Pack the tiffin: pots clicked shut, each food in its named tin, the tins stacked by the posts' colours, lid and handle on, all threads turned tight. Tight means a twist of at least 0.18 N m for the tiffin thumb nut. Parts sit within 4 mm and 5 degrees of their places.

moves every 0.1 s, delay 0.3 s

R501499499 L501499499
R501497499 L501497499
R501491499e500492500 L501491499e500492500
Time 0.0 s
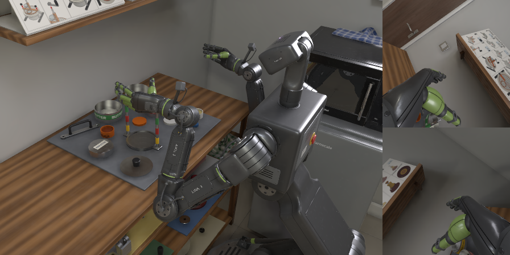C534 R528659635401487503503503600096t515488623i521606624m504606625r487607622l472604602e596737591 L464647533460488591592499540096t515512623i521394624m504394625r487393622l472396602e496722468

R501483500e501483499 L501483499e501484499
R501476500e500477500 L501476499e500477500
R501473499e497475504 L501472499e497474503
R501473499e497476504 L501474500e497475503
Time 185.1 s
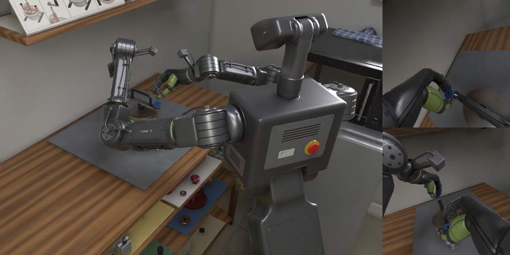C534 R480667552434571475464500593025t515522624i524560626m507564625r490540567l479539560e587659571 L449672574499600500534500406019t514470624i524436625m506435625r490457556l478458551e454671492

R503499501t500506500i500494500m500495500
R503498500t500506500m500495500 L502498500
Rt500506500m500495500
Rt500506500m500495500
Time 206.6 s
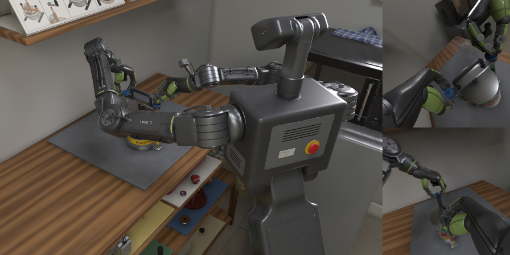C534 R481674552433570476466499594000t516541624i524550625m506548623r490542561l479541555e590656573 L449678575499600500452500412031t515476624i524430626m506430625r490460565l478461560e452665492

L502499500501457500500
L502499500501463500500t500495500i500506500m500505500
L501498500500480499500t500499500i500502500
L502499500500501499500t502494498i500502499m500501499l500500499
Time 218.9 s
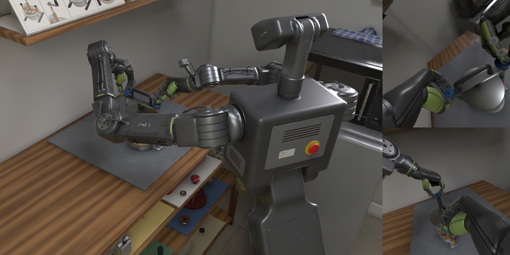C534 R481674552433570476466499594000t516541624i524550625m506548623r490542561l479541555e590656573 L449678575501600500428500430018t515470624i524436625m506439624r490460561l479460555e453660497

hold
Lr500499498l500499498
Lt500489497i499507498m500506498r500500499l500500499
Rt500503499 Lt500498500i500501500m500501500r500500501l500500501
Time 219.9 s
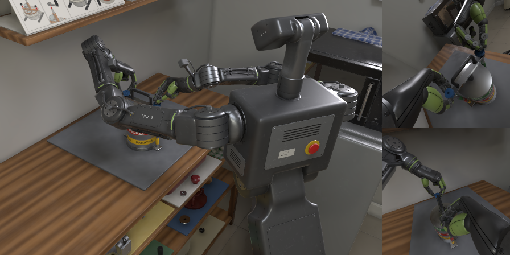C534 R481674552433570476466499594000t516541623i524550625m506548623r490542561l479541555e590656573 L449678575500600500417500444024t515473624i523433625m506436625r490459558l478460553e455657502

L502499499500493500500m500497500l500500503
L501499499500477500500r500500504l500500503
Rt500504499 L501499499500463500500r500499503
L501499499501457500500i500499500r500500502l500500502
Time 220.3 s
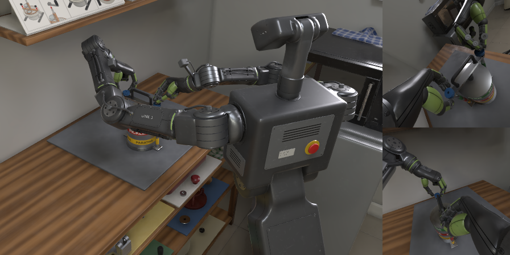C534 R481674552433570476466499594000t516541623i524550625m506548623r490542561l479541555e590656573 L449678575500600500418500443030t515476624i523431625m506431625r491460561l478460555e454658501

L502499500501456500500r500500502e491509471
L502498500500457500500l501501502
L502498500500457500500t500496500i500505500m500505500
L501499500501456500500
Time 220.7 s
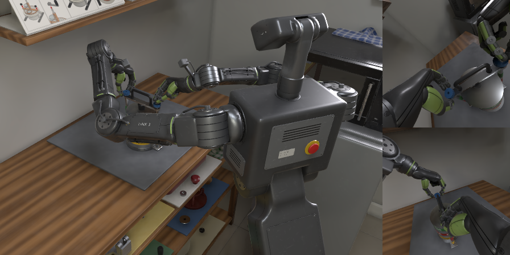C534 R481674552433570476466499594000t516541624i524550625m506548623r490542561l479541555e590656573 L449678575500600500467500406031t515476624i523430625m506430625r491460565l478460558e450664488

L501499500501463499500t500496500i500505500m500505500
L501499500500480499500t500502500i500505500m500505500
L502499500500501500500t501496499i500501499m500501499l500500499
L502499500500523500500t502489497i500504498m500504498r499500498l500500498
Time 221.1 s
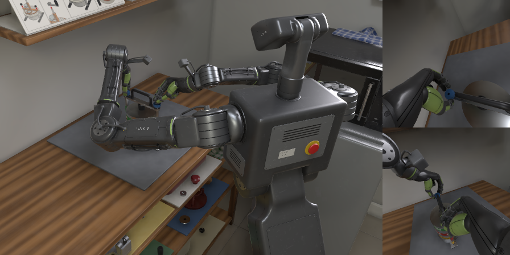C534 R481674552433570476466499594000t516541624i524550625m506548623r490542561l479541555e590656573 L449678575499600500522500402025t514474624i523434625m506434625r491460566l479461560e449665484

L501500500499538500500t502482495i499506498m500505497r500500497l500500497
L500499500500543500500t502482495i499508498m500506497l501500497
L500499500500544500500t500481494i499509497m500506497r500500497
L501499500500544500500t500482495r500500497l501499498
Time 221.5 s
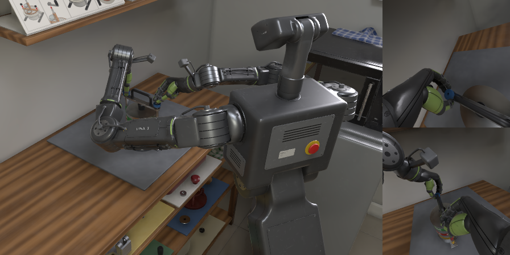C534 R481674552433570476466499594000t516541624i524550625m506548623r490542561l479541555e590656573 L449678575500600500510500401020t515472624i524437624m506438624r490460565l479461558e449665484

L501499500500544500500t499481495i498510497m499507498l500500498
L501499500500544500500r500500497l500500498
L501499500500537500500t499489497i499506499m500504499r500500499l500500499
L501499500500521500500t500499499i500502499m501501499r500500501l500500501
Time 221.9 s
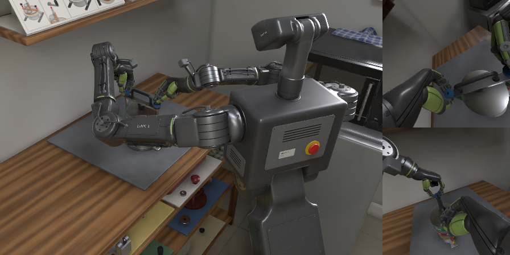C534 R481674552433570476466499594000t516541624i524550625m506548623r490542561l479541555e590656573 L449678575500600500448500415018t516471624i524437625m506438624r490460561l479460555e451661493

Lt500502499i501499499m501498499
Lt500504500i500497500m500496500
Lm500497500
Li500499500
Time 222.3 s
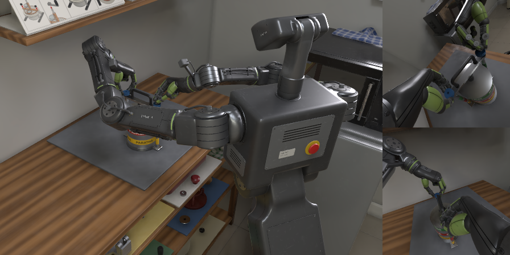C534 R481674552433570476466499594000t516541624i524550625m506548623r490542561l479541555e590656573 L449678575500600500417500444020t517472624i524436625m506438624r491460561l479461555e454657501

L501498500500493500500
L501498500500476500500
L501499499500462500500t499500500i500499500m500498500r500500502l500500502
L502499498501458500500t499501500i499498501m500497501
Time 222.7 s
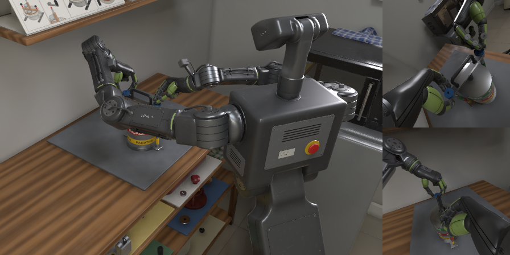C534 R481674552433570476466499594000t516541624i524550625m506548623r490542561l479541555e590656573 L449678575500600500418500443026t517475624i524433625m507434624r491460561l479461555e454657501

L502498499501457500500m500497501
L502498500500456500500i499498500m500498501r500500502l500500502
L502499500500456499500t499496501i500505500m500504501r499500503l500500502
L502499500501457499500t499496500
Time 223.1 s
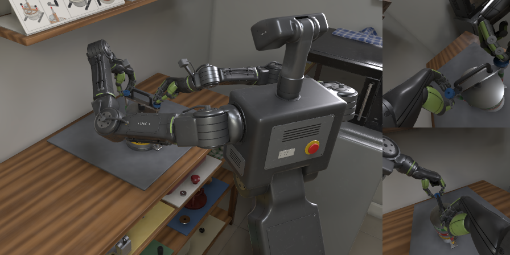C534 R481674552433570476466499594000t516541624i524550625m506548623r490542561l479541555e590656573 L449678575500600500459500409028t516475624i524432625m507432625r491460563l479461557e450664488

L501499500501463500500t499495500m500505500
L501499500500480500500t501497500i500501500m500501500
L502499501499501499500t502491498i499502499m500503498r500500499
L501499501499523500500t503483495i499506498m499506497r500500497l501500498
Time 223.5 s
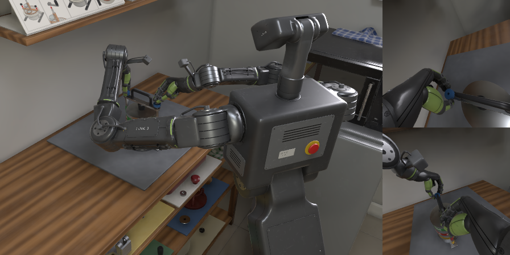C534 R481674552433570476466499594000t516541624i524550625m506548623r490542561l479541555e590656573 L449678575500600500522500402024t514474625i524435625m507435626r490460566l478461559e449665484

L501499500500537500500t503477493i499509497m499509496
L501499500500543500500r500500497l501499497
L501499501500544500500i499510497r500500497
L501499501500545500500t501479493i498510497l501500498
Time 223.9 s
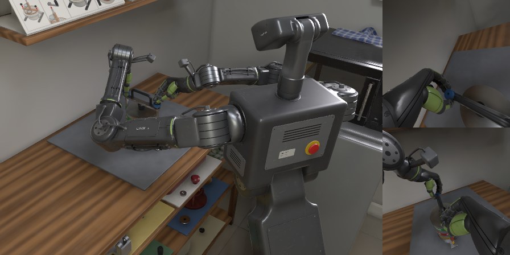C534 R481674552433570476466499594000t516541624i524550625m506548623r490542561l479541555e590656573 L449678575500600499510499401020t515472624i523437625m506438624r490460564l479461558e449665484

L501499500500545499500r500500497l500500498
L501499500500545499500l500500498
L501499500501538500500
L502499500501521500500t500480494r500499497l500499498
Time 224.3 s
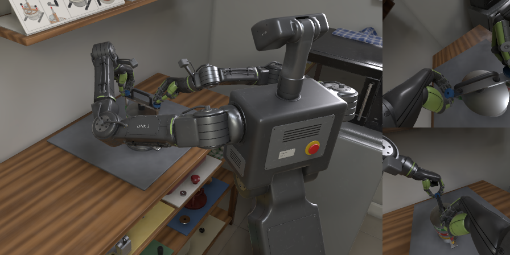C534 R481674552433570476466499594000t516541624i524550625m506548623r490542561l479541555e590656573 L449678575500600499448499415018t516471624i524437625m506439624r490460561l479460555e451661493

hold
hold
Lt500483495i498510497m500506498r500499499l500499499
Lt500493498i499504499m500503499l500500499
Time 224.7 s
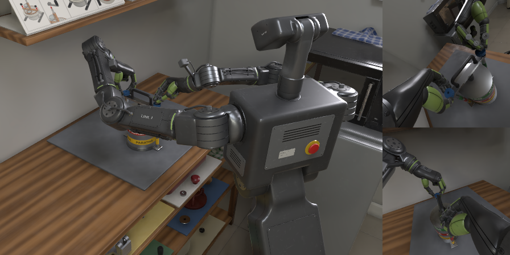C534 R481674552433570476466499594000t516541624i524550625m506548623r490542561l479541555e590656573 L449678575500600500417500444018t516470624i524436625m506439624r490460558l478459553e454657501

L501499499t500501500i500499500m500499500r500500501l500500501
Lt500503500i500497500m500497500r500501501
Lt500504500i500495500m500495500
Lt500504500
Li500498500m500497500r500500501l500501501
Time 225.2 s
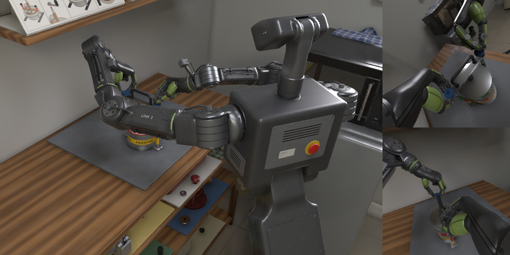C534 R481674552433570476466499594000t516541624i524550625m506548623r490542561l479541555e590656573 L449678575500600500417500444022t515472624i524434625m506437624r490459558l478459553e454657501

Lm500497501r500500502l500500502
L501499500500499500500r500499505l501502503
L501499500500485500500m501498501r500500504l501502503
L501499499500468500500r500500504l500500503
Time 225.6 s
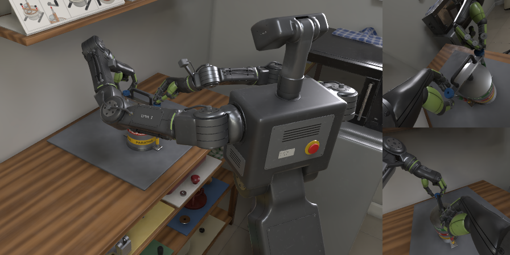C534 R481674552433570476466499594000t516541624i524550625m506548623r490542561l479541555e590656573 L449678575500600500417500444029t515476624i524431625m506433624r490460559l478459554e454657501

L501498498500459500500i500499500l500500502
L502498499500457500500r500500502e490509469
L502498500500456500500r500500502l501501502
L502499500501456500500t500496500i500503500m500504500
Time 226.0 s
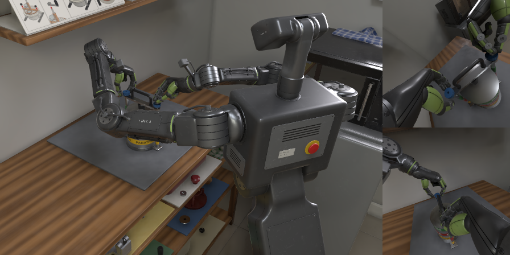C534 R481674552433570476466499594000t516541624i524550625m506548623r490542561l479541555e590656573 L449678575500600500452500412031t515476624i524430625m507431625r490460564l478460558e451662492

L502499500501457500500t500495500i500505500m500505500
L501499500500458499500t500495500m500505500
L501498501500471499500t499500500i500505500m500505500
Lt501499500i500501500m500501500
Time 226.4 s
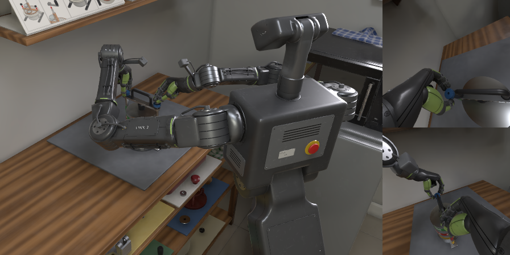C534 R481674552433570476466499594000t516541624i524550625m506548623r490542561l479541555e590656573 L449678575499600500507500400026t515474624i524432625m507434625r490460566l479461559e449664483

L502499500500512500500t502492498i499502499m500502499r500500499l500500499
L502499499500532500500t503484496i499504498m499504497r500500497l500500498
L501499500500542500500t502481495i499506498m499507497l501500497
L501499501500543500500t501481494i499508498m500507497r500500497
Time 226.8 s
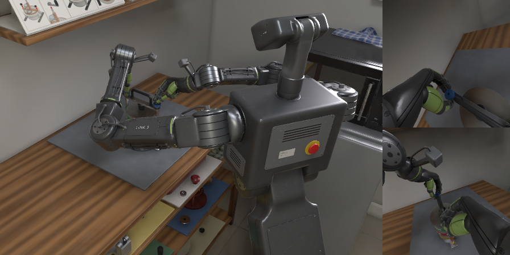C534 R481674552433570476466499594000t516541624i524550625m506548623r490542561l479541555e590656573 L449678575500600500525500403023t514474625i524436625m507437625r490460566l479461559e449664484

L501499500500543500500t500480494i499510497m500508497r500500497l501499497
L501499500500544500500m500507497
L502499500500544500500i499511497m500508497r500500497l500500498
L502499500500543500500t500483495i499509498m500507498l500500498
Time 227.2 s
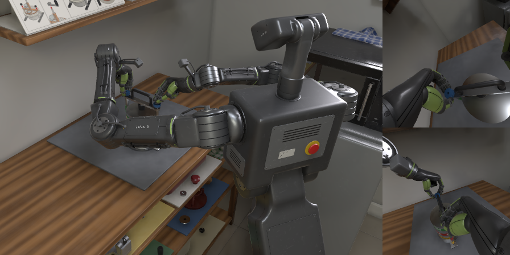C534 R481674552433570476466499594000t516541624i524550625m506548623r490542561l479541555e590656573 L449678575500600500462500407018t516471624i523436625m506439624r490460562l479461556e450662488

L502499499500529500500t500493498i499504499m500503499r500500499l500500499
L501499499500512501500t501501500i500499500m500499500r500500502l500500501
Lt501502500i500497500m500497500r500500502
Lt500504500i500495500m500496500
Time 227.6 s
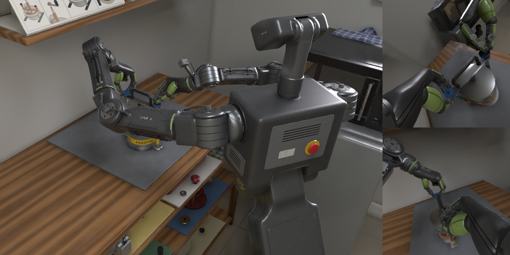C534 R481674552433570476466500594000t516541624i524550625m506548623r490542561l479541555e590656573 L449678575501600500418501442019t515471624i524436625m506438625r490460559l479460553e454657500

L501499499
Li500498500
Lm500497500r500500502l501500502
L501499499500498500500m500497500l500500502
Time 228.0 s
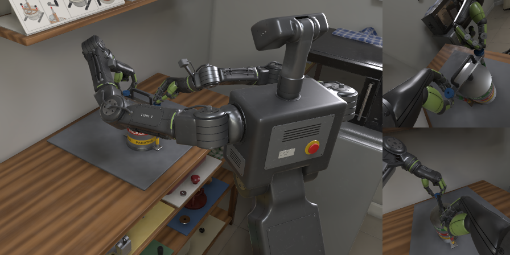C534 R481674552433570476466499594000t516541624i524550625m506548623r490542561l479541555e590656573 L449678575500600500417500444027t516475624i524431625m506434625r491460561l479461555e454656501

L501499499500485500500m500497500r500500503l500500503
L501499499500468500500
L501499499500459500500i500499500r500500502l500500502
L502498499501457500500t500501500r499500502
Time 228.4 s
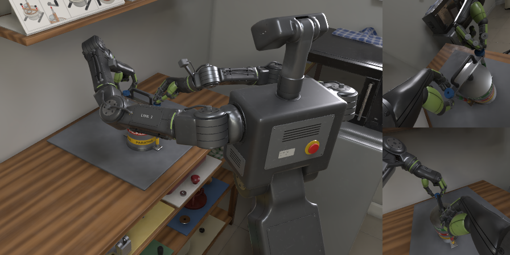C534 R481674552433570476466499594000t516541624i524550625m506548623r490542561l479541555e590656573 L449678575500600500422500437029t515475624i524431625m506431625r491460563l479461557e453658499

L502498500501457500500l500500501
L502498500501457500500t500497500i500503500m500503500
L502499500500456499500t500496500i500504500m500504500
L502499500500457499500t500496500i500504500
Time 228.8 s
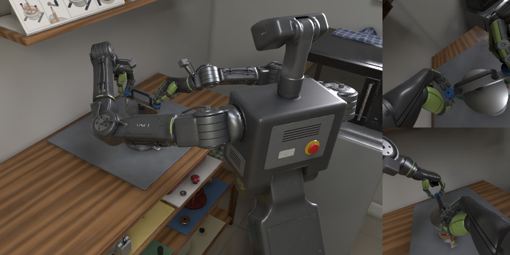C534 R481674552433570476466499594000t516541624i524550625m506548623r490542561l479541555e590656573 L449678575499600500482500402031t515476624i524430625m506431625r490460566l478461559e449663486

L501498501501471500500t500496500i500504500m500504500
Lt500501500i500504500m500504500
L502500500500513500500t501499500i499500500m500499500
L502500500499532500500t501492498i499501499m500501499r500500499
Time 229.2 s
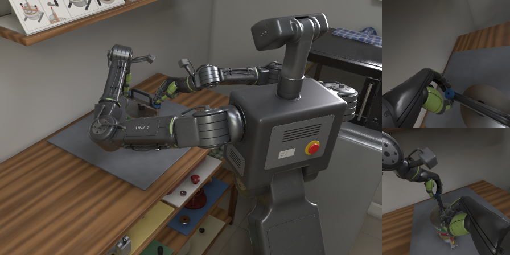C534 R481674552433570476466499594000t516541624i524550625m506548623r490542561l479541555e590656573 L449678575500600500531500405024t514474625i524435625m506435625r490460566l478461559e449664484

L500499499499541500500t502484496i499504498m500504498r500500497l501500497
L501498500500544500500t502479493i499509497m500508497
L501498500500544500500t501480494r500500497
L501499500500544499500i499511497m499507498r500500497l501499498
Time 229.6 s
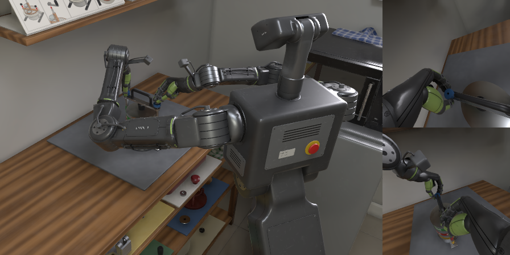C534 R481674552433570476466499594000t516541624i524550625m506548623r490542561l479541555e590656573 L449679575500600499494499400020t516472624i523435625m506437624r490460565l478461559e449663484

L501499500500544499500l501499498
L501499500500542500500r500500497l500500498
L502498500500529501500r500499497l500500498
L502498499500512501500t500482494l500500498
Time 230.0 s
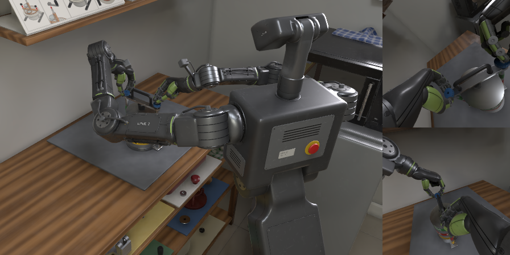C534 R481674552433570476466499594000t516541624i524550625m506548623r490542561l479541555e590656573 L449678575501600500434500425018t516470624i524435625m506439624r490460561l479460555e452660494

L501499499
L501499499500500500500r500499498l500499498
hold
Lt500484495i498510497m500505497
